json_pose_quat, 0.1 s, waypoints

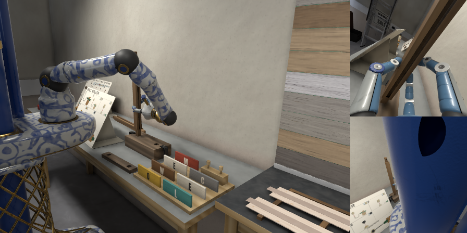R 451 -49 182, 8 100 0, 100 -8 0, 36, tips 0 -25 150, 23 15 147, -21 15 147. Base. Camera -325 -1105 497, 68 68 -27, 71 -70 2
{"arm": {"position": [0.451, -0.049, 0.182], "rotation": [0.480, -0.519, -0.479, -0.520], "gripper": 0.036, "thumb": [0.000, -0.025, 0.150], "index": [0.023, 0.015, 0.147], "middle": [-0.021, 0.015, 0.147]}, "base": [0.000, 0.000, 0.000]}

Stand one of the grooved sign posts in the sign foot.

{"arm": {"position": [0.451, -0.049, 0.174], "rotation": [0.474, -0.524, -0.480, -0.520], "gripper": 0.022, "thumb": [0.000, -0.001, 0.140], "index": [0.014, -0.002, 0.142], "middle": [-0.015, -0.001, 0.142]}}
